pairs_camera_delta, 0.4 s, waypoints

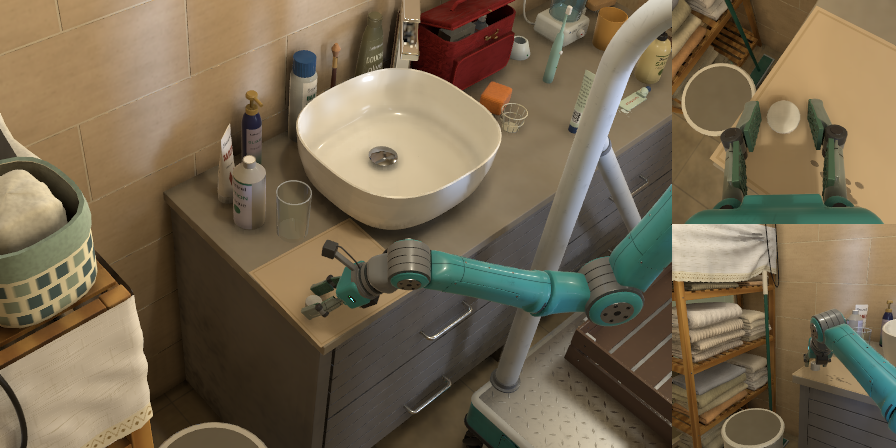R -41 147 1699, -72 32 61, 28 -67 69, 48. Camera 1340, 7 -70 -71

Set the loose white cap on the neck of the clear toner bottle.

position x=+0 y=+2 z=+3 rotation rx=-0.1 ry=-0.2 rz=+0.2
